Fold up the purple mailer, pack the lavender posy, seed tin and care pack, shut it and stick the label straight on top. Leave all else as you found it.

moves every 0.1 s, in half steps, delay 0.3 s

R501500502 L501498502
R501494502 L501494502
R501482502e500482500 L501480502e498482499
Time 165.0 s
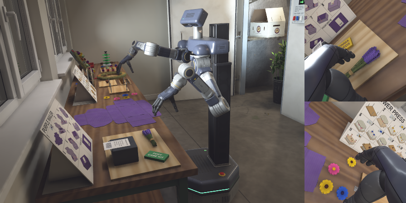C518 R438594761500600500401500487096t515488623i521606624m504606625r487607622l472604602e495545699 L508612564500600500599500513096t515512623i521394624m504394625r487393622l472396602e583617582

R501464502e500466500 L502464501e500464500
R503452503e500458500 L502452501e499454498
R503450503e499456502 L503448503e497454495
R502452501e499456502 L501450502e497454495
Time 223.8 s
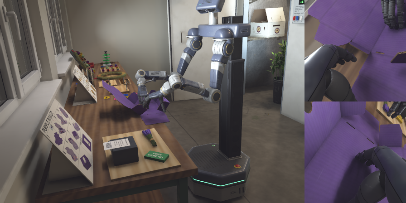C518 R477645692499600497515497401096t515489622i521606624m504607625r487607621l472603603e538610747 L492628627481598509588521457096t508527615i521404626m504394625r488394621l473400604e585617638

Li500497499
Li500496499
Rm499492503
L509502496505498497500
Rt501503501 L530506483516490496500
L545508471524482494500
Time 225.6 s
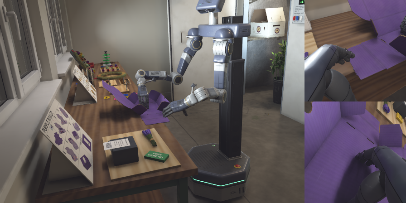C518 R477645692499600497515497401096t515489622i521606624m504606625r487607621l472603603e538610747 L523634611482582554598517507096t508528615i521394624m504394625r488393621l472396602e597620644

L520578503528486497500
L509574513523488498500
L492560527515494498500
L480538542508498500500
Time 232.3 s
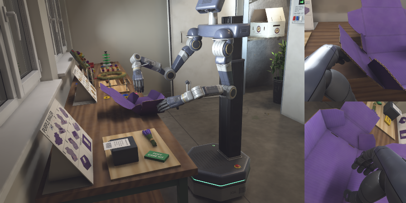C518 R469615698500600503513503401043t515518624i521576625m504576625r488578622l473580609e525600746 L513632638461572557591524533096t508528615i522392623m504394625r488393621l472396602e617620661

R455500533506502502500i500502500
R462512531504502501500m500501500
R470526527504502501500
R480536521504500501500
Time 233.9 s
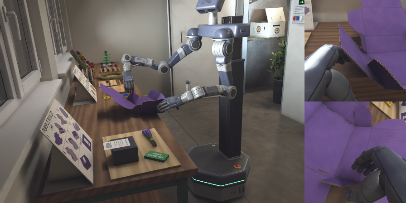C518 R452619712500599511511511401044t515518625i521576625m504577626r488577622l473579609e515588750 L513632638461572557591524533096t508528615i522392623m504394625r488393621l472396602e617620661

R501518504t500506500i500495500m500494500r500495500l500495500
R500540508501500498500
R499548510t500506500i500495500m500494500r500495500l500495500
R498544508t500505500i500495500m500494500r500495500l500495500
R500526500t500505500i500495500m500494500r500495500l500495500
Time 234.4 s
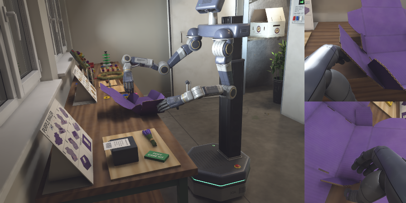C518 R452621713501599511511511401039t515520625i521574625m504574626r488575622l472576609e515588750 L513632638461572557591524533096t508528615i522392623m504394625r488393621l472396602e617620661

R505506491t500505500i500495500m500494500r500495500l500495500
R506498487t500505500i500495500m500494500r500495500l500495500
R506498487t500505500i500495500m500494500r500495500l500495500
R506498487t500505500i500495500m500494500r500495500l500495500
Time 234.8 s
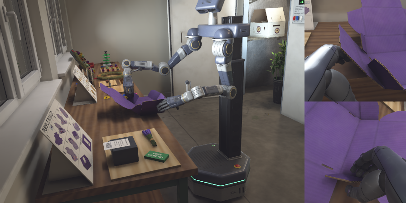C518 R451629713502599511511511401025t515527625i521567625m504566626r488568622l472570609e516590751 L513632638461572557591524533096t508528615i522392623m504394625r488393621l472396602e617620661

R506498487t500506500i500494500m500494500r500495500l500495500
R505498489t500506500i500494500m500494500r500495500l500495500
R505498489t500506500i500494500m500494500r500495500l500495500
R506498487t500501499i500494499m500494499r500495500l500495500
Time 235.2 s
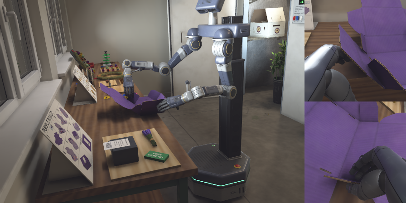C518 R452629710501599512511511401013t515532625i521561626m504559626r488562622l472564609e516590749 L513632638461572557591524533096t508528615i522392623m504394625r488393621l472396602e617620661

R506498487i500494499m500498499r500495500l500495500
R505498489t501510497i500496499m500497499r500491500l500492500
R505498489t503526490i499491496m501495497r500493500
R510500494498500508500t504536483i499485492m501491495 Li500501500
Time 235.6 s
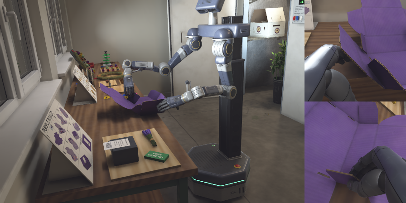C518 R453629707501599512511511401003t515536625i521554625m504553626r488556622l472557609e517590748 L513632638461572557591524533096t508528615i522392623m504394625r488393621l472396602e617620661

R516502500498500516500t504536481i499482490m501489493r501493497
R519504505497500520500t504533482i500480489r501492496 Li500501501
R517504505495500519500
R512504503497500512500m500489494
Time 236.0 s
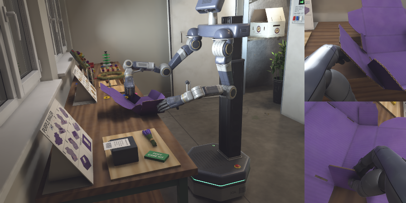C518 R454629706498599511510511401000t515541624i518553625m504552625r487551623l472550609e518592748 L513632638461572557591524533096t508528615i522393624m504394625r488393621l472396602e617620661

Rr502494497 L500500500i500501501
hold
hold
R501506502 L495492526492494512500
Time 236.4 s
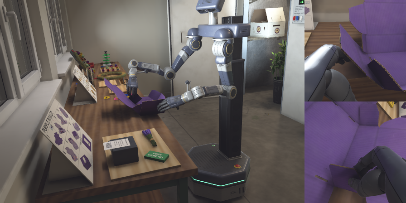C518 R456629706486599508510510401000t516541623i520554625m503551625r487549622l472550609e525600750 L513632638461572557591524533096t508528615i522395624m504394625r488393621l472396602e617620661

R501510502 L488484551483488524500e554482538
Rt502531483i499478489 L486484565480482526500e563476542
R503510505499500502500 L486490565483476522500
R513510506498500514500 L487496563487472517500
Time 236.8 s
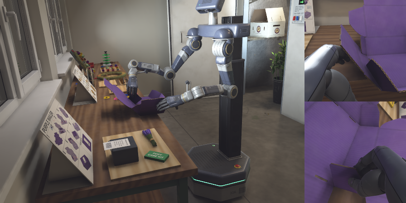C518 R456629706486599508510510401000t516542623i520554625m503551625r487549622l472550609e525600750 L512632641454572553589531535096t508528615i522394624m504394625r488393621l472396602e620619663

R525512509494500528500 L486498556487472515500
R532514511495500534500 L492496535491482510500
R532516511494500536500
R531518509492500535500 L499498502
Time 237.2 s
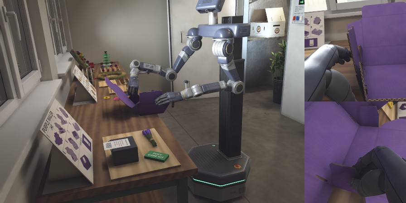C518 R457629706478597507509509401000t516541623i521554625m503551625r487549622l472550609e528603751 L508630654436569534575548545096t508528615i521394624m504394625r488393621l472396602e633614671

R529520508492500535500
R527524508494500536500 L500498500
R527528508494500536500
R527530508492500535500
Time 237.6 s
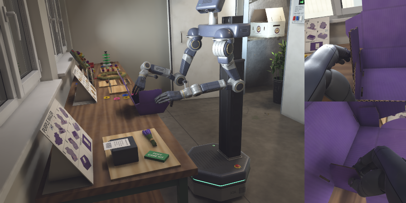C518 R463630707452588501507505400000t516541623i521554625m503551625r487549622l472550609e545614754 L507629657432568528571552548096t508528615i521394624m504394625r488393621l472396602e635612674

R523532508493502531500
R513524506497502520500
R503518503
hold
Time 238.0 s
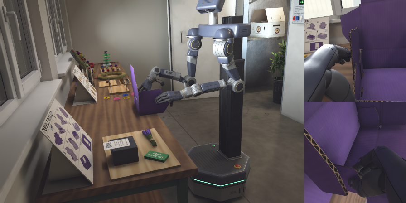C518 R468633708429571497506501400000t516541623i521554625m503551625r487548621l472550609e566620755 L507629657432568528571552548096t508528615i521394624m504394625r488393621l472396602e635612674

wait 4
L499498502
hold
Rt502532483
hold
Lt500498501
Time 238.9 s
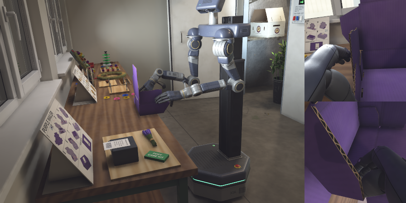C518 R469634709425566496505501400000t515541623i521553625m503551625r487549622l472550609e573621755 L507629657432568528571552548096t508529615i521394624m504394625r488393621l472396602e635612675

Lt501489505
Lt502480509
Lt503481507
Lt504473507
Lt507461504
Lt508462501
Lt510463496
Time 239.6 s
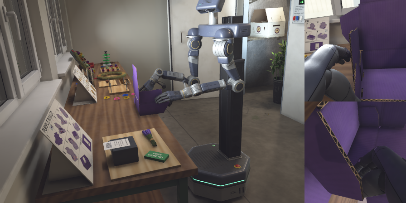C518 R469634709425566496505501400000t515541623i521553625m503551625r487549622l472550609e573621755 L507629657432568528571552548096t511509623i521394624m504394625r488393621l472396602e635612675

Rt501531484 Lt510468492i501502501
Lt508476490
Lt504488491
hold
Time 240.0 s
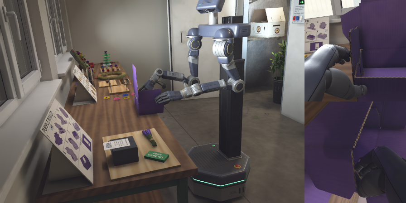C518 R469634709425566496505500400000t515541623i521553625m503551625r487549622l472550609e573621755 L507629657432568528571551548066t518474626i521393623m504394625r488393621l472396602e635612675

hold
L494494507491512502500t496524508
L486486513481526501500t494530509
L483484518477532500500t492533507
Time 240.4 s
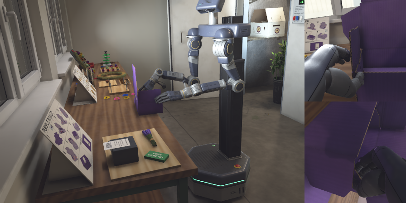C518 R469634709425566496505500400000t515541623i521553625m503551625r487549622l472550609e573621755 L507629657432568528571552548046t525455617i521392623m504394625r488393621l472396602e635612675

L484486520475530499500t493529502
L487494525472526496500t496513501
L489500530469522491500t502491501
L490506535466518486500t505481500
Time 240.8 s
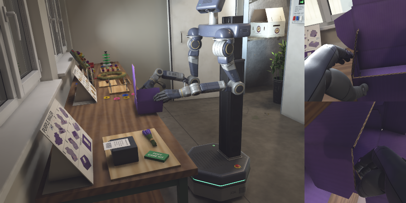C518 R468634709424565497505500400000t515540624i521553625m503550624r488548621l472550609e573621755 L505626658435570530576557531073t520482625i519394624m504394625r488393621l472396602e632615667

L491510531466514482500t506472498
L493512525466510480500t506470495
L495514519466508480500t505470492
L494514513466508480500t504474490
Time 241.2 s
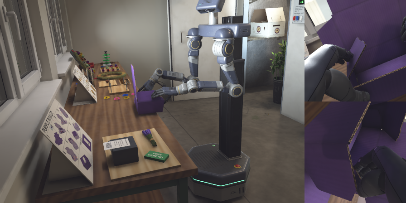C518 R468634709425566497505500400000t515540624i521553625m503551625r487549621l472550609e573621755 L503626662444581520583556505077t519485626i519392623m504394625r488393621l472396602e626618662

L495514509467512483500t502486493
R504516499501498496500 L498514506473518484500t500502498
L501512498478524483500
R505516497 L503512488485530486500t496523507
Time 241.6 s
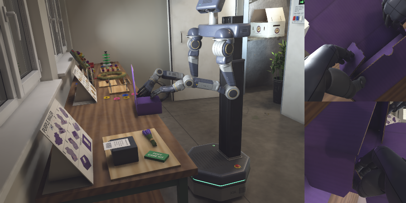C518 R468634709424565497505501400000t515540624i521553625m503551625r487549621l472550609e573621755 L502629665456589504589545489053t523461621i521392623m504393625r488393621l472396602e621619659

L507508481495534488500t497518507m501502501
L510506478501536490500t498511504m502504501
L509504475503538490500t500501500m502507501
L508502473503538490500t500497499m502509501
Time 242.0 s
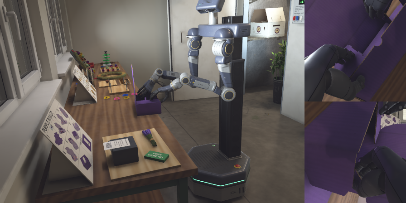C518 R468634709425566497505501400000t515540624i521553625m503551625r487549621l472550609e573621755 L502630663464593495589532468058t522465621i522393624m503392625r488393621l472396602e614621654

L506502471503536490500m501511501
L502502471502536492500t500499500m500511502
L494504476502536492500m498512502
L479504480501536490500m497510502
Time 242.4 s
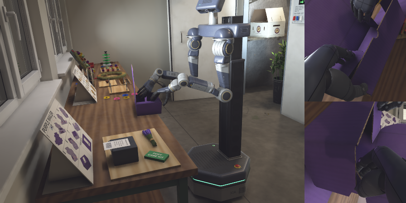C518 R468634709425566497505501400000t515540624i521553625m503551625r487549621l472550609e573621755 L504631658471595507577527442067t521475625i522394624m505393625r488393621l472396602e604621649

L470504481499532489500m496508502
L478504488498520491500m496503501
L491504495499506496500m496497500
Ri498478488 Lm498492498
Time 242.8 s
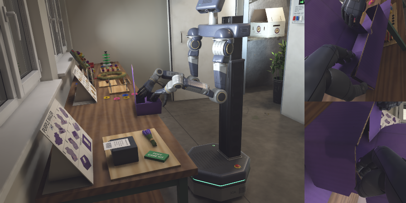C518 R468634709425565497505501400000t515540624i521553625m503551625r487549621l472550609e573621755 L502631655478596515561525425063t521475625i522394624m505398626r488393621l472396602e594620641

Lm500488497
Lm503488496
Lm506493497
Lm503502500r499500501
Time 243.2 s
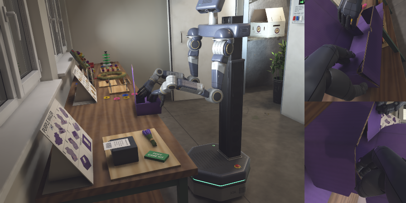C518 R468634709425566497505501400000t515540624i521553625m503551625r487548621l472550609e573621755 L500631653483597516554523419066t521475625i522394624m501393625r488393621l472396602e588617636

Lm500508502
L498502499498502499500m498508503r499501501
L482504503497512497500r499502501
L465508507496524493500m499504502r499503500
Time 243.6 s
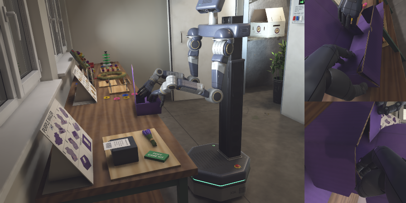C518 R468634709425566497505501400000t515540624i520553625m503551625r487548621l472550609e573621755 L500631653483597516555523420070t521475625i522394624m506385622r488393621l472396602e588618636

L459512505494530492500m499505502
L462516504492530492500m498505502r500501499
L462518502490530491500m498505501r501499498
L462522502491530493500m498503500r501498499
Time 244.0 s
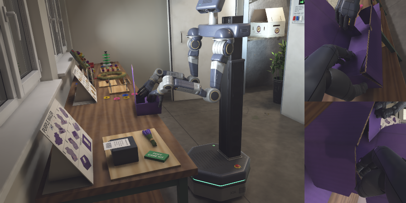C518 R468634709425566497505501400000t515540624i520553625m503551625r487549621l472550609e573621755 L496632654486598516547521414066t521474625i522394624m504393625r487394622l472396602e582615633

L467528499493528496500m499501499r501498500
L473530499495524496500m501498498r500499501
L485520500498514499500m502495498
Lm503495499
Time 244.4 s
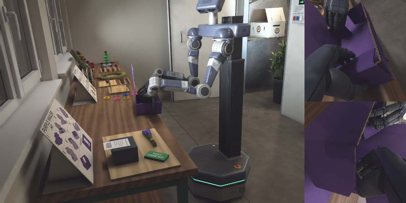C518 R468634709425566497505501400000t515540624i520553625m503551625r487548621l472550609e573621755 L488636655496599512526513404064t521475625i522394624m503396626r487394621l472396602e567606628

L501500498498500499500m503496500
L501500498m500500501
Lm499503501
Li499502501m498507501r500506500l500506503
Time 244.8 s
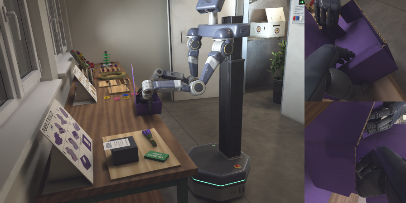C518 R468634709425566497505501400000t515540624i520553625m503551625r487548621l472550609e573621755 L484640655498599511515511402068t521475625i522393624m505391624r488393621l472396602e560600627

Li499501500m499516502r500514503l499513506
Lm499516501r498516503l496514506
Lm498512503r496516502l497514505
Lm498516500r495517501l498515504
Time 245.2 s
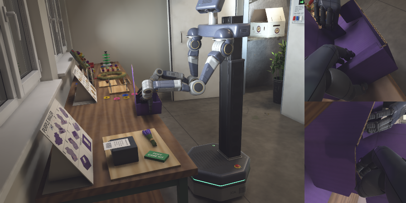C518 R468634709425566497505501400000t515540624i520553625m503551625r487549621l472550609e573621755 L484640654499599510515510402065t521474625i522394624m504394625r488395621l472399604e560600627

Lm498516499r496517500l499515503
Lm499516498r497517499l499515502
Lm500515497r500516498l501514500
Lm502515496r503515497l503514499
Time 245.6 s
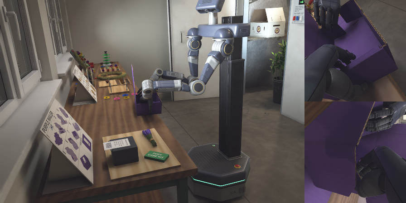C518 R468634709425566497505501400000t515540624i520553625m503551625r487549621l472550609e573621755 L484640654499599510515510402056t521475625i521398625m503409627r484411624l469416610e560600627

Lm502514496r507514497l503514499
Lm502514495r506514496l504513498
Lm501513495r505514495l505512497
Lm501512495r503514494l505510497
